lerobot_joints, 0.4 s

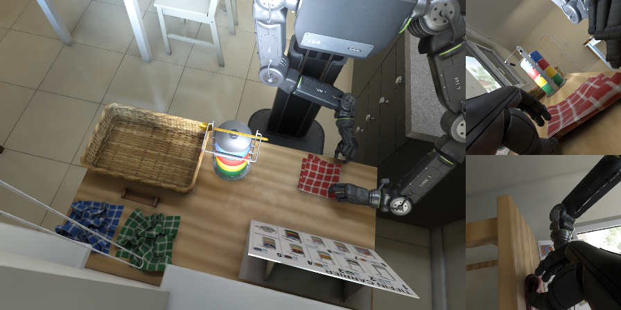R joints 1 -5 -85 76 -71 -71 55, 282 157 29, 66 -24 -72, 66 65 38, 22, tips 12 22 105, 20 56 106, 5 56 105, -8 34 55, -18 33 49. L joints 50 41 -102 61 -5 59 44, 420 148 28, -2 -57 -82, 3 82 -58, 24, tips 12 -21 105, 20 -58 105, 5 -58 105, -8 -34 55, -18 -33 50. Torso joints 774. Base. Camera 842 -171 1069, -42 -5 -91, -22 97 4
{"right_j1.pos": 1.4, "right_j2.pos": -4.7, "right_j3.pos": -84.9, "right_j4.pos": 76.1, "right_j5.pos": -71.0, "right_j6.pos": -70.6, "right_j7.pos": 54.5, "right_grip.pos": 27, "right_thumb_x.pos": 12.3, "right_thumb_y.pos": 22.1, "right_thumb_z.pos": 104.6, "right_index_x.pos": 20.4, "right_index_y.pos": 56.5, "right_index_z.pos": 105.6, "right_middle_x.pos": 5.4, "right_middle_y.pos": 56.5, "right_middle_z.pos": 105.1, "right_ring_x.pos": -8.4, "right_ring_y.pos": 33.7, "right_ring_z.pos": 55.2, "right_little_x.pos": -18.3, "right_little_y.pos": 33.4, "right_little_z.pos": 49.4, "left_j1.pos": 49.7, "left_j2.pos": 41.3, "left_j3.pos": -102.1, "left_j4.pos": 60.6, "left_j5.pos": -5.2, "left_j6.pos": 59.4, "left_j7.pos": 44.3, "left_grip.pos": 30, "left_thumb_x.pos": 12.4, "left_thumb_y.pos": -21.3, "left_thumb_z.pos": 104.5, "left_index_x.pos": 19.6, "left_index_y.pos": -57.7, "left_index_z.pos": 105.5, "left_middle_x.pos": 5.1, "left_middle_y.pos": -57.9, "left_middle_z.pos": 105.2, "left_ring_x.pos": -8.3, "left_ring_y.pos": -33.8, "left_ring_z.pos": 55.2, "left_little_x.pos": -18.0, "left_little_y.pos": -33.0, "left_little_z.pos": 49.7, "t1.pos": 774.3, "forward.pos": 0.0, "left.pos": 0.0, "turn_left.pos": 0.0}

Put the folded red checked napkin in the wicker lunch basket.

{"right_j1.pos": -2.3, "right_j2.pos": 2.3, "right_j3.pos": -83.8, "right_j4.pos": 86.1, "right_j5.pos": -76.4, "right_j6.pos": -68.8, "right_j7.pos": 65.5, "right_grip.pos": 38, "right_thumb_x.pos": 12.2, "right_thumb_y.pos": 18.7, "right_thumb_z.pos": 104.6, "right_index_x.pos": 20.4, "right_index_y.pos": 59.6, "right_index_z.pos": 105.6, "right_middle_x.pos": 5.4, "right_middle_y.pos": 59.8, "right_middle_z.pos": 105.1, "right_ring_x.pos": -8.4, "right_ring_y.pos": 33.7, "right_ring_z.pos": 54.8, "right_little_x.pos": -18.0, "right_little_y.pos": 33.5, "right_little_z.pos": 48.7, "left_j1.pos": 52.2, "left_j2.pos": 45.5, "left_j3.pos": -103.2, "left_j4.pos": 65.5, "left_j5.pos": -6.6, "left_j6.pos": 57.5, "left_j7.pos": 46.5, "left_grip.pos": 29, "left_thumb_x.pos": 12.5, "left_thumb_y.pos": -21.1, "left_thumb_z.pos": 104.5, "left_index_x.pos": 19.6, "left_index_y.pos": -57.8, "left_index_z.pos": 105.5, "left_middle_x.pos": 5.1, "left_middle_y.pos": -57.9, "left_middle_z.pos": 105.1, "left_ring_x.pos": -8.3, "left_ring_y.pos": -33.8, "left_ring_z.pos": 55.0, "left_little_x.pos": -17.8, "left_little_y.pos": -33.0, "left_little_z.pos": 49.8, "t1.pos": 773.5, "forward.pos": 0.0, "left.pos": 0.0, "turn_left.pos": 0.0}
